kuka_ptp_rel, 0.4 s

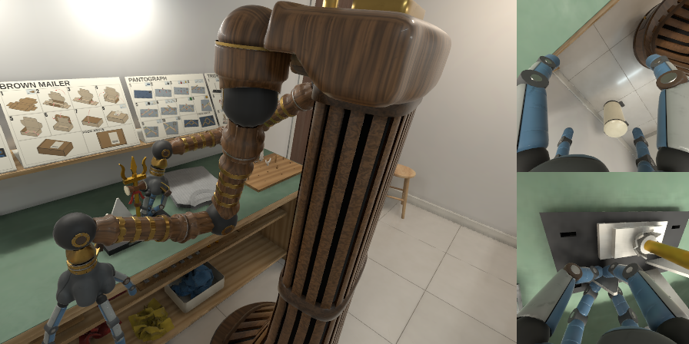R joints 17 52 -92 85 53 -68 36, 624 151 44, 8 28 -96, 82 53 23, 6, tips 0 -12 177, 11 -1 177, -2 14 178, -13 3 177. L joints -46 21 114 123 -20 -113 12, 305 549 67, 0 0 -100, 0 -100 0, 195, tips 0 110 179, 110 0 179, 0 -110 179, -110 0 179. Torso joints 472. Base. Camera -283 774 791, 47 -76 -45, -82 -56 10

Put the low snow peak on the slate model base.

R: GRIP(5.4)
R: SET_thumb({thumb_x 1.0, thumb_y -11.1, thumb_z 6.0})
R: SET_index({index_x 11.9, index_y -9.0, index_z 7.0})
R: SET_middle({middle_x -5.0, middle_y 15.0, middle_z 9.0})
R: SET_ring({ring_x -15.2, ring_y 10.9, ring_z 9.9})
